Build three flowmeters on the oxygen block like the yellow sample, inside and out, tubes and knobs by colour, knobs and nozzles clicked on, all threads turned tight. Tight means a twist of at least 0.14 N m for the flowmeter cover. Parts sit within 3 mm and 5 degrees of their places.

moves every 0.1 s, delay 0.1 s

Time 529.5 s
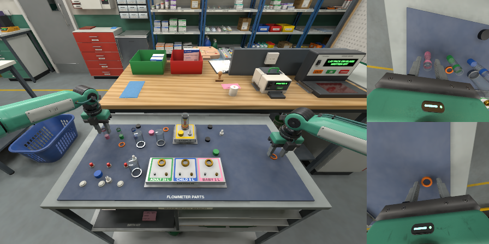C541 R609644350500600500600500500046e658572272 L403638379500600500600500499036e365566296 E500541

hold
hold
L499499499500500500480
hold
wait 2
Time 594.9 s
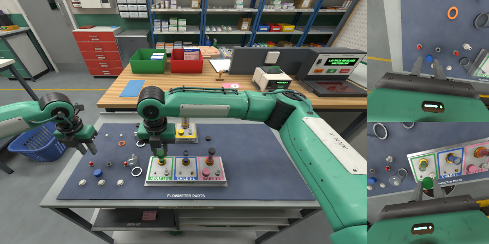C541 R480615325501600500600499500026e572567332 L408626336501600500600499499030e348561266 E500541

R484531491 L484535502
R494525496 L495528501
R500516498 L500518500
R502507498 L501508500
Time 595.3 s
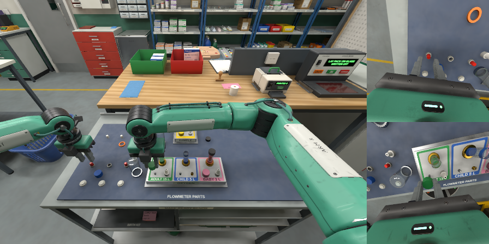C542 R475625323500600500600500500026e568573331 L404638336500600500600500499030e348564264 E500541

R501502499
hold
L501498499
hold
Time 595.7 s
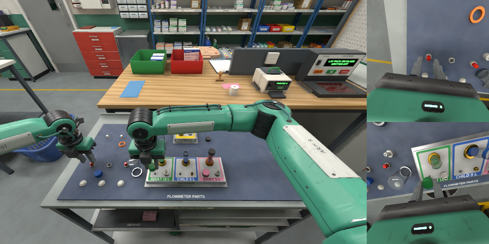C541 R475626323500600500600500500026e568574332 L404639336500600500600500499030e348564265 E500541

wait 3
R502499499
hold
R502499499
hold
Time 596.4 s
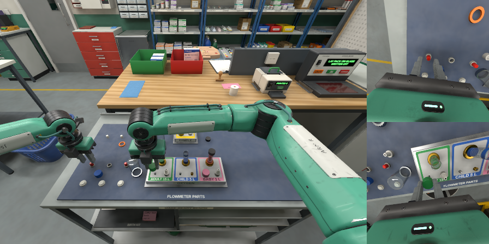C541 R476626323500600500600500500026e568574332 L404639336500600500600500499030e348564265 E500541

L501499499
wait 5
R502502498 L502504499
R503505498 L503510498
R503507498 L502511498
R503508498 L501509499
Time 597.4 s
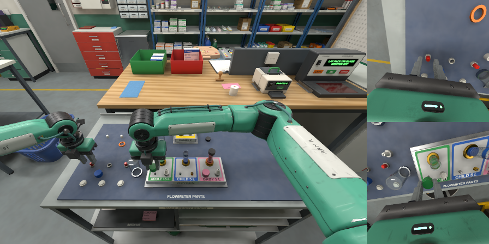C541 R476628323500600500600500500026e569575332 L404641336500600500600500499030e348565265 E500541

R502509498 L501505499
R501509499
R501510499
R501511499
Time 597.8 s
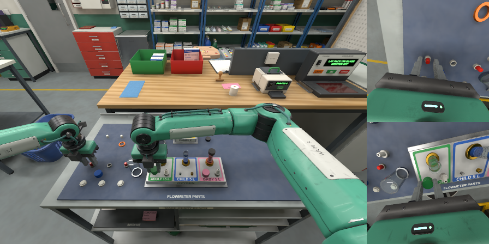C541 R477632322500600500600500500026e569577331 L404644336500600500600500499030e348566266 E500541

R501511499
R501510499
R501509499
R501512499
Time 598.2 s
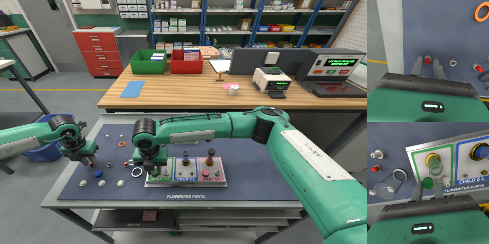C541 R477636323500600500600500500026e569580331 L404644336500600500600500499030e348566266 E500541

R501513499499500500500
hold
R501509500
R501505500
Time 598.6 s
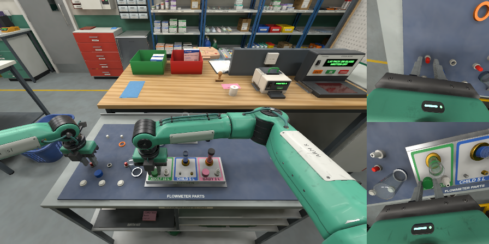C541 R476636323500600500600500500026e569580332 L404644337500600500600500499030e348566267 E500541

R501501500
R501498500
hold
R501497500
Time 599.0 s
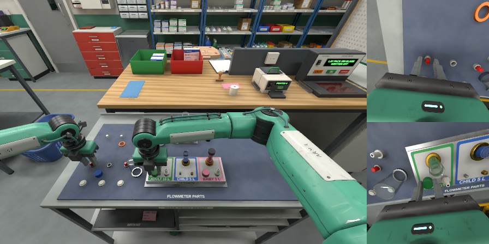C541 R477636322500600500600500500026e569580331 L404644336500600500600500499030e348566266 E500541

hold
hold
R501499499
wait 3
R501499499500500500516 L501499499500500500479
hold
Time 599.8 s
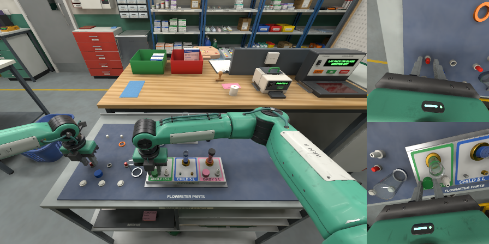C541 R477636322500600500600500500026e569580331 L404644336500600500600500499030e348565266 E500541

hold
hold
R501496499
R501489500 L500499499500500500497
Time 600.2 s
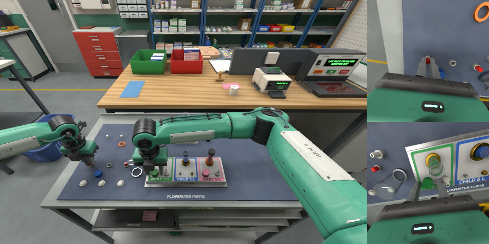C541 R477636322500600500600500500042e569580331 L404644336500600500600500499011e348566266 E500541

R501479501 L500496499
R501466504 L501490499
R502457510 L506483499
R502456521 L516477499
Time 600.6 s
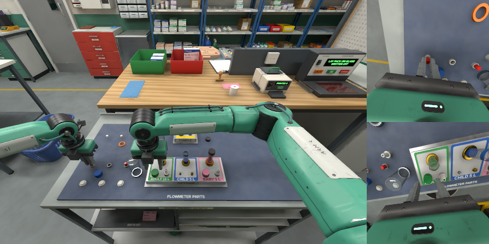C541 R477625324500600500600500500042e569576331 L405642336501600500600499499011e348565265 E500541

R503462532 L529475499
R504474543 L542476499
R504487549e500491500 L549477499
R504498552500500501500 L552477498
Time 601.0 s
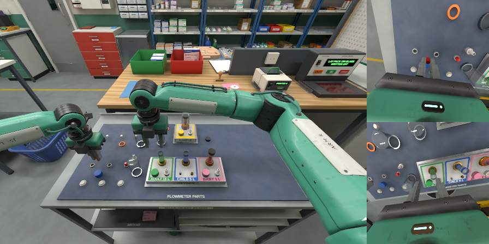C541 R477611339500600500600500500042e570567332 L418632336500600500600500499011e351563272 E500541

R504505551 L552477498
R504510551 L552478498e525490539
R503512551e484501500 L552477498e528487539
R503513551e480500500 L552477498e530487538
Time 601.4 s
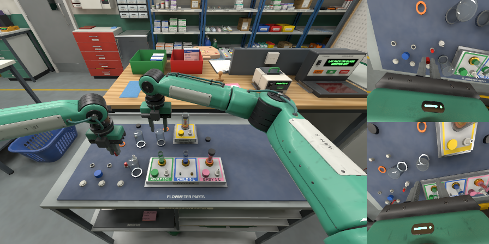C542 R478613362500600499600500500042e567567332 L440622336500600500600500499011e359559287 E500541

R503514549501500500500e475503499 L552477498
R504520547e472506498 L551477498
R503526544 L551478498
R503535537501500500500 L550480498
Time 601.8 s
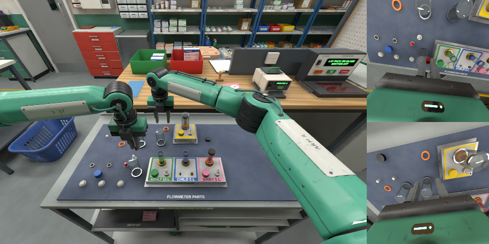C542 R479620384500600499600500500042e558567331 L462612336499600500600501500011e373552303 E500541

R502540527 L546485498
R502541515 L537495498
R501534506 L525504498
R500524500 L512510499
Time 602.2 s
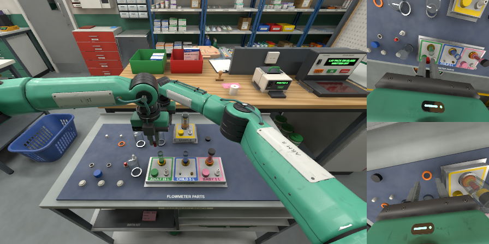C542 R479635395500600499600500500042e546575329 L479608335499600500600501500011e388549315 E500541

R500514499 L504510499
hold
R501501498 L501501499501500499500
L501499499
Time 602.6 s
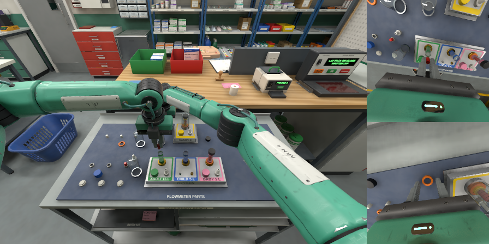C542 R479641395500600500600500500042e544579328 L481611335500600500600500500011e391551317 E500541

L501499499500500500500
hold
hold
hold
R501498498
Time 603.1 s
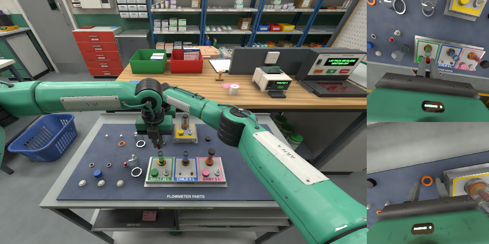C542 R479641395500600500600500500042e544579328 L481611335500600500600500500011e391551316 E500541

L501501499
L501506499
L501510499e500503501
L501511499
L501510499
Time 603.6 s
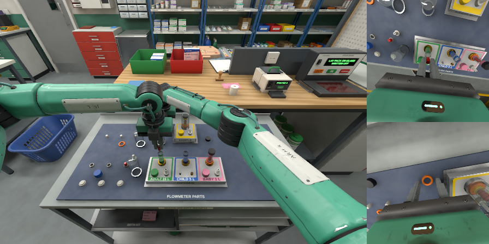C542 R479641395500600500600500500042e544579328 L481614335500600500600500500011e391552317 E500541

L501510499
L501507499
hold
hold
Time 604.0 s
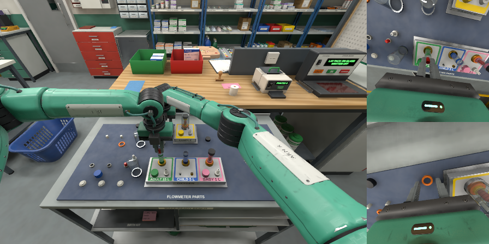C542 R479641395500600500600500500042e544579328 L481619335500600500600500500011e391554317 E500541

hold
L501499499500500500519
hold
hold
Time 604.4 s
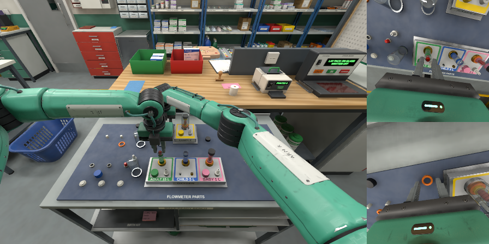C542 R479641395500600500600500500042e544579328 L481619335500600500600500499029e391555317 E500541

hold
L500497499
L498493500
L492493501
L480499505
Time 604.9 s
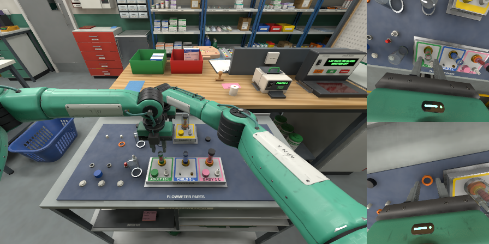C542 R479641395500600500600500500042e544579328 L480618335500600500600500500030e390554317 E500541

L468507508
L459514510
L456518512
L456521512e473508477
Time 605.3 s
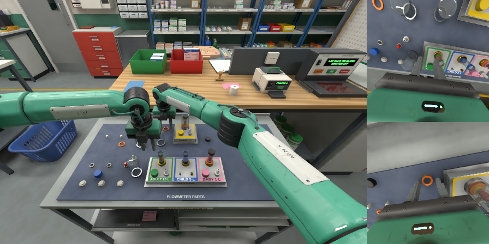C542 R479641395500600500600500500042e544579328 L468620339501600500600499499030e380557310 E500541

L460522511e477507479
L470523508e484510485
L481523504e492512492
L492518502e498510498
